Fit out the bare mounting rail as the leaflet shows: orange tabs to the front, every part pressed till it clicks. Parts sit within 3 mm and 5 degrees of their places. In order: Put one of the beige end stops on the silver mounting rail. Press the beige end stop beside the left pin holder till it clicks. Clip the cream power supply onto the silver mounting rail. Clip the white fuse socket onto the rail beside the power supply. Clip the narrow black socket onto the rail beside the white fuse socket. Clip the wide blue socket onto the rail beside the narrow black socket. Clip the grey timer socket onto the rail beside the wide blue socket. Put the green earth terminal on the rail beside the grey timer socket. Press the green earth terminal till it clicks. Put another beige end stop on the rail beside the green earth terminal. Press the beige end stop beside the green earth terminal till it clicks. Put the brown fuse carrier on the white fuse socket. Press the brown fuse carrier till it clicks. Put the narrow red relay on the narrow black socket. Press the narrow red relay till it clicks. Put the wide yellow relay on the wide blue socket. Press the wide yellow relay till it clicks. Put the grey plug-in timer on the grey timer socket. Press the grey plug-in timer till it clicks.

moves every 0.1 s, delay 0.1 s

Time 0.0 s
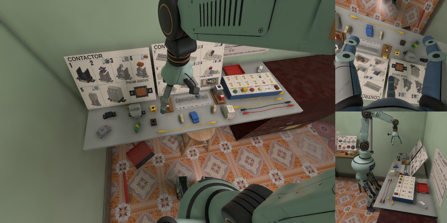C560 R501594323500600501400500505142t500418647i571541647m429541647e544506251

hold
B500499501
B502496502
B503492503
B505487505
B506483508
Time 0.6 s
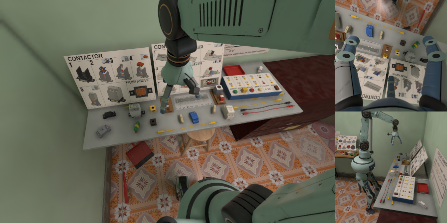C560 R501594323500600501400500505142t500418647i571541647m429541647e545506251

B508480510
B509476511
B510473512
B512470513
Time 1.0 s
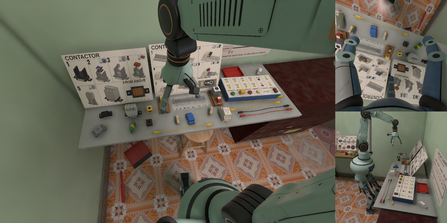C560 R501594323500600501400500505142t500418647i571541647m429541647e546506252

B513468514
B514466516
B514465517
B514463517
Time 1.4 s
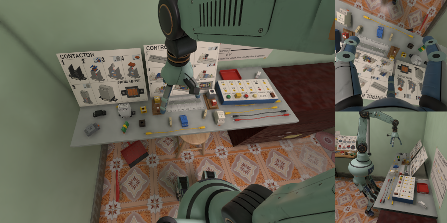C560 R501594323500600501400500505142t500418647i571541647m429541647e544506251

B514462517
B515462517
B515463517
B515463517
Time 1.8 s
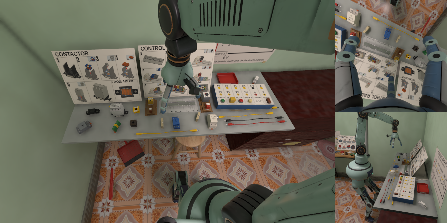C560 R501594323500600501400500505142t500418647i571541647m429541647e545506252

B514463517
B513466516
B513467515
B512470514
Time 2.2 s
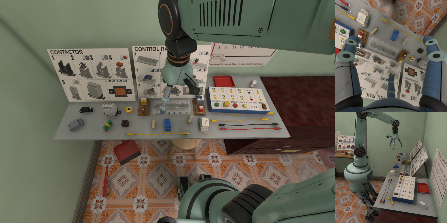C560 R501594323500600501400500505142t500418647i571541647m429541647e545506252

B511472513
B509475511
B508478510
B507483508
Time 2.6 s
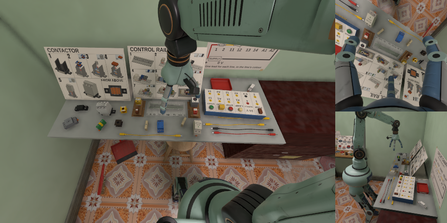C560 R501594323500600501400500505142t500418647i571541647m429541647e544506251

B506486507
B504490505
B502494503
hold
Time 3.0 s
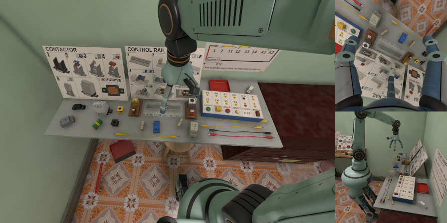C560 R501594323500600501400500505142t500418647i571541647m429541647e544506251

hold
hold
hold
hold
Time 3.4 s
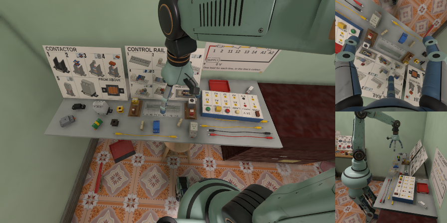C560 R501594323500600501400500505142t500418647i571541647m429541647e544506251

R499502500t500508500i493496500m507496500
R496506500500500499500t500512500i490494500m510494500
R490514501500500497500t500511500i490494500m510494500
R484523501500501495500t500509499i491495499m509495499
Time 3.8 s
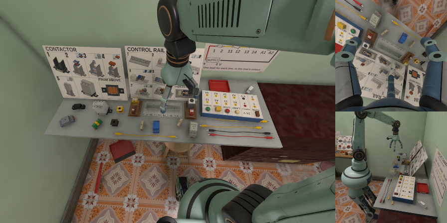C560 R500596323501600501400501505129t500427647i563536647m437536647e542506253

R479532501500501494500t500506500i491495500m509495500
R475537501499501494500t500505500i490495500m510495500
R473540500499501493500t500505500i490494500m510494500
R472541500500501493500t500507500i490494500m510494500
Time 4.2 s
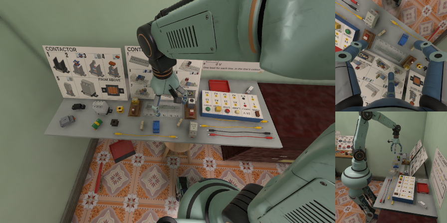C560 R491610324510599499401510506107t500435647i552530647m448530647e532511264

R472541501500501493500t500508500i490494500m510494500
R473540501500501493500t500508500i490494500m510494500
R473540501500500493500t500508500i496498500m504498500
R473541500499500493500t500508500i496498500m504498500
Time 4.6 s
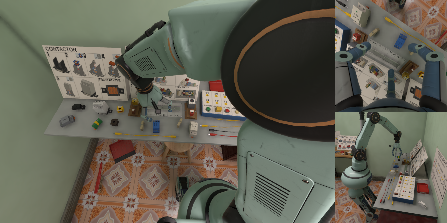C560 R479628324522598499403522508083t500444647i541523647m459523647e516521276

R473540500499501493500t500509500i497498500m503498500
R473540500500501493500t500510500
R477534501500501494500t500502500i494497499m506497499
R482527501500501496500t500504500i499499500m501499500
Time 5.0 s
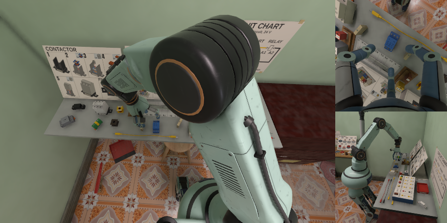C560 R468645324533594497406533508071t500455647i538522647m462522647e500535284

R489517501500500498500t500503499i496498499m504498499
R495509500t500503500i501501500m499501500
R498503500
hold
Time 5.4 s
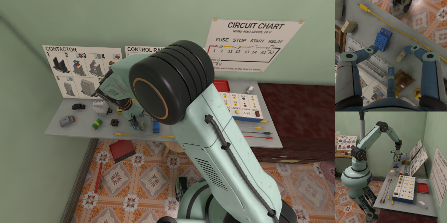C560 R464651324536593496407536508065t500458646i535520646m465520646e496539285

hold
hold
R499504499
R498509497500499500500
R497512497
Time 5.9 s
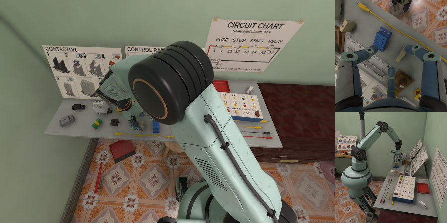C560 R463653324535593497407536508068t500458647i536521646m464521646e495540285

R497514498
R499514498
R500511499t500506500i495497500m505497500
R500507500t500502500i498499500m502499500
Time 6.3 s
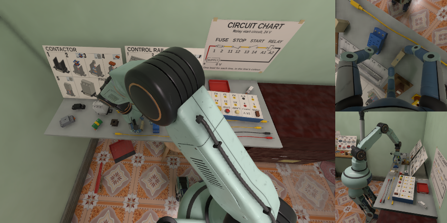C560 R462658323536593497407536508068t500458647i536521646m464521646e493543286

R500504500t500504499i495497499m505497499
R500502500t500505500i496497500m504497500
hold
Ri497498501m503498501
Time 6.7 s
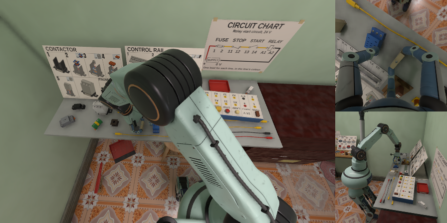C560 R462660323535593497407536508056t500464646i531518646m469518646e493544287

Rt500501500i499500500m501500500
Rt500503499i495498499m504498499
hold
Rt500504499i494497499m506497499
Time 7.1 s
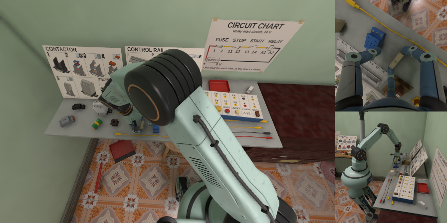C560 R462660323535593497407535508052t500467646i531517646m469517646e493544287

hold
Rm506498499
hold
hold
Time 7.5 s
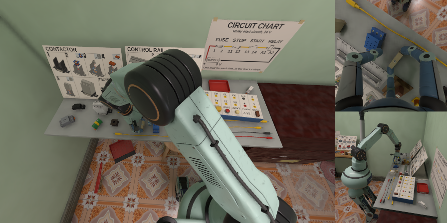C560 R462660323535593497407536508049t500470646i530515647m470515646e493544287

R500497503
R501491507
R503479516
R505469525500499499500
R507466535
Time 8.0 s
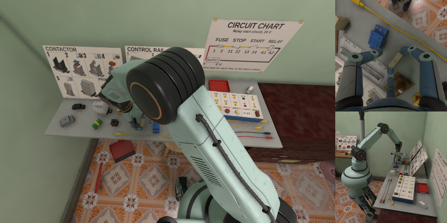C560 R463653328536593497407536507049t500470646i530515647m470515646e496542288

R508472540
R509487544
R508505543
R507520538501499499500
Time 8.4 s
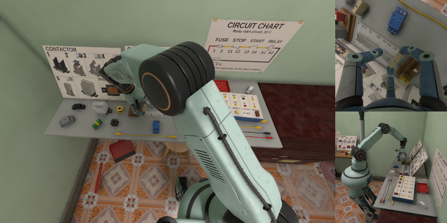C560 R466644345536593497407536507049t500470646i530515647m470515646e498547295

R506527531
R504523519
R502514510
R501506503
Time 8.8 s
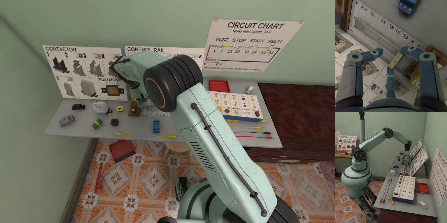C560 R469654356537593497407537506049t500470646i530515647m470515646e497556300

hold
R500500500
hold
hold
hold
